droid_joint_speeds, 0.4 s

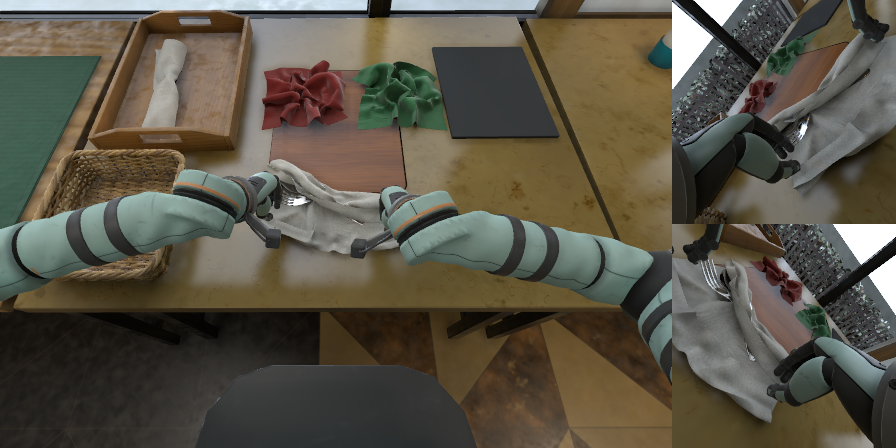R joints 47 40 -58 127 53 -116 114, 429 -89 36, 2 -1 -100, 100 4 2, 12, tips 13 27 105, 18 52 105, 4 52 105. L joints 47 50 -56 125 50 -91 89, 455 114 37, 3 -1 -100, -96 27 -3, 12, tips 12 -27 104, 18 -51 105, 3 -52 105. Torso joints 193. Base. Head 0 52. Camera 163 0 543, 46 0 -89, 0 -100 0

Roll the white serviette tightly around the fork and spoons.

[-0.04, -0.02, -0.06, -0.07, -0.13, 0.12, -0.04, 0.84, 0.000, 0.000, 0.000, 0.000, 0.000, 0.000, 0.000, 0.000, 0.000, -0.05, -0.04, -0.04, -0.07, -0.11, 0.08, -0.04, 0.85, 0.000, 0.000, 0.000, 0.000, 0.000, 0.000, 0.000, 0.000, 0.000, 0.000, 0.000, 0.000, 0.000, 0.00, 0.00]
